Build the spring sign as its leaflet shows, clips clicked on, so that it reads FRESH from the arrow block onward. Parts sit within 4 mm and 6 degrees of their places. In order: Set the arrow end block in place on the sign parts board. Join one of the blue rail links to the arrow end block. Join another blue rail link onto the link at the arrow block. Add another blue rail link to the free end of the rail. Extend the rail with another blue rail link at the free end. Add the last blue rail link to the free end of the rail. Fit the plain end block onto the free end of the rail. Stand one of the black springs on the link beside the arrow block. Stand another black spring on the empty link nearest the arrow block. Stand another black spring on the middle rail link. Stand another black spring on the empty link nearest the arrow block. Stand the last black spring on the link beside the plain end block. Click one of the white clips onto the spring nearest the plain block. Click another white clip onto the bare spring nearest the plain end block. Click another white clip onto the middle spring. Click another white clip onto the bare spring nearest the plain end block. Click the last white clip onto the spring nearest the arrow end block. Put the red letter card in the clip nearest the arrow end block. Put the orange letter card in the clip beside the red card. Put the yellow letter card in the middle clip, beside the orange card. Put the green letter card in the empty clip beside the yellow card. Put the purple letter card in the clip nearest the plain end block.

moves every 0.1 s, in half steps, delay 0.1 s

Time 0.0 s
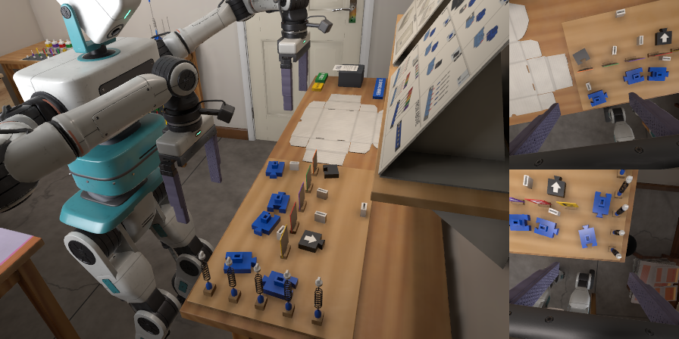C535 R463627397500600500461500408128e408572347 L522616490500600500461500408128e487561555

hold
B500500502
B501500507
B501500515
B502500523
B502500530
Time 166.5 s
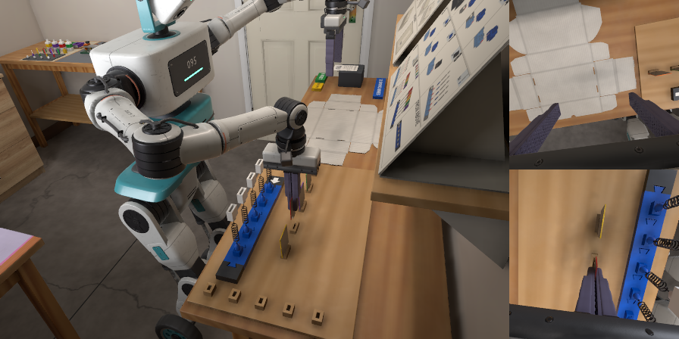C535 R513659430501600500406501534001e453586383 L559615548500600500464500407128e510565602

R473430556
R469430563
R468432565
R469432563
R469432563
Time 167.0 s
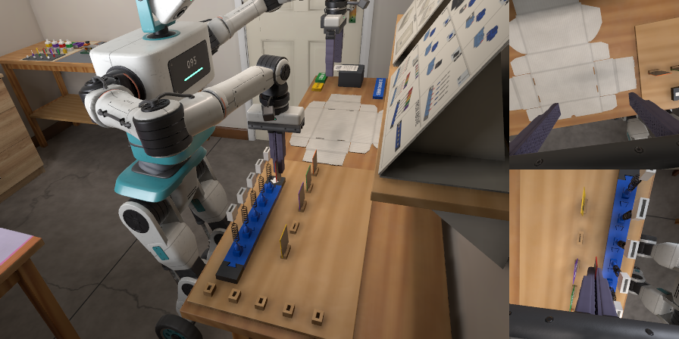C535 R505640447501600500406501534001e457576388 L559616548500600500464500407128e510565602

R470436561
R473452556
R478470547
R485496531
R494514515
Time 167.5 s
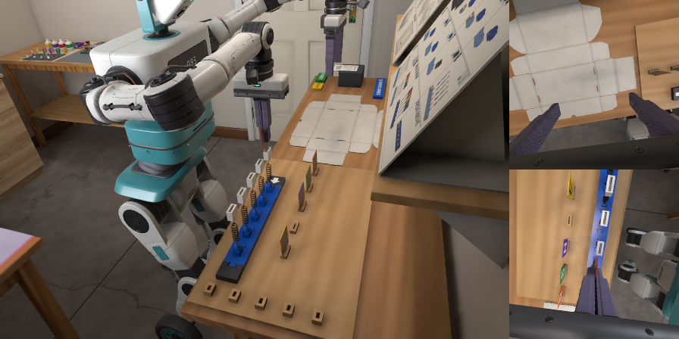C535 R498629460501600500406501534001e462570394 L559616548500600500464500407128e510565602

R497514505
hold
hold
hold
R506502510499500502500
R509506521499502502500
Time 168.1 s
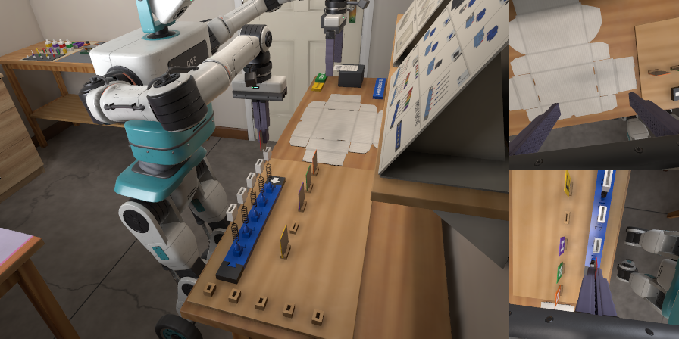C535 R498631461501600500406500534001e464570395 L559616548500600500464500407128e510565602

R508506523e514492519
R506506517
R502506508
R502508501
R500512500
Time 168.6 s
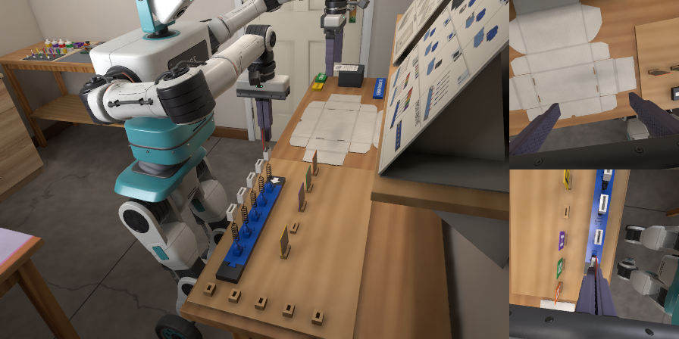C535 R499633466500600500406500534001e466570398 L559616548500600500464500407128e510565602

R500516500
R500514500
R500512500
hold
hold
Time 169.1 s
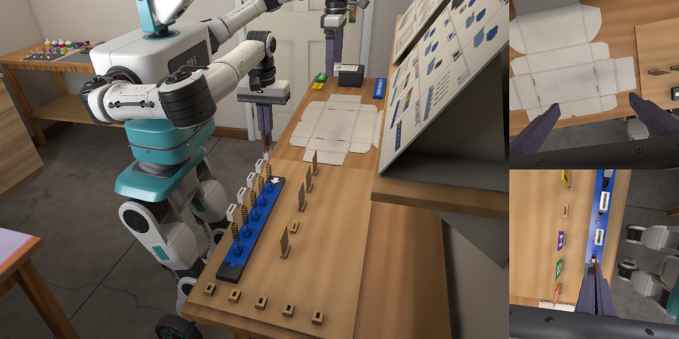C535 R499636466500600500406500534001e466572398 L559616548500600500464500407128e510565602

hold
R501502498500500500519
hold
hold
hold
hold
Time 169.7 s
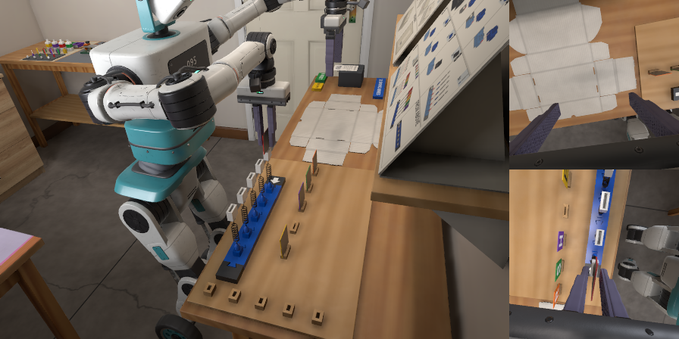C535 R499636465500600500406500534020e466572398 L559616548500600500464500407128e510565602

hold
hold
hold
R500484500
R502464501
R506444506
